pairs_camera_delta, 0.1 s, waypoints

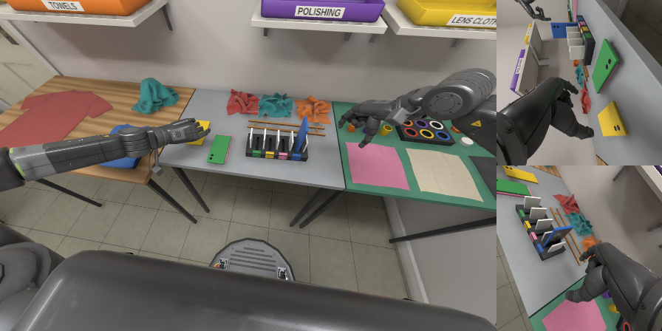R 319 -98 511, 1 53 85, -43 -76 48, 50, tips 15 2 125, 15 91 126, 7 44 74, -10 41 66, -21 39 60. L -201 -130 640, 6 -35 93, -99 10 10, 57, tips 14 3 124, 15 -96 125, 6 -43 74, -10 -40 66, -21 -39 60. Base. Head 8 54. Camera 556, -1 -53 -85

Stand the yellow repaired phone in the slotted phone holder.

R: position x=+0 y=+0 z=+0 rotation rx=+0.0 ry=+0.2 rz=+0.2 grip=+1 thumb thumb_x=+0 thumb_y=+0 thumb_z=+0 index index_x=+0 index_y=+0 index_z=+0 middle middle_x=+0 middle_y=+0 middle_z=+0 ring ring_x=+0 ring_y=+0 ring_z=-1 little little_x=+0 little_y=+0 little_z=+0 | L: position x=-6 y=+6 z=+6 rotation rx=+2.7 ry=-0.5 rz=+3.3 grip=+1 thumb thumb_x=+0 thumb_y=+0 thumb_z=+0 index index_x=+0 index_y=-1 index_z=+0 middle middle_x=+0 middle_y=+0 middle_z=+0 little little_x=+0 little_y=+0 little_z=+0 | base forward=+0 left=+0 turn_left=+0.0 | head pan=+0.0 tilt=-0.1
